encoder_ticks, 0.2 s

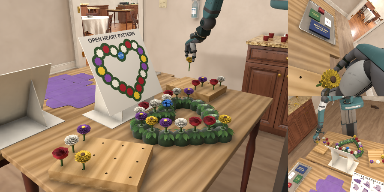R joints 61 74 87 -19 0, 363 -522 176, 1 -2 -100, 48 -88 2, 26, tips 15 17 124, 15 73 126, 7 44 69. Torso joints 966. Camera 490 875 506, 9 -92 -38, -100 -9 -1
2745,2892,3038,1830,2045,26,15,17,124,15,73,126,7,44,69,966

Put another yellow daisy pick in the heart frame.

2720,2835,3173,1758,2047,12,15,24,123,16,66,125,7,44,67,966
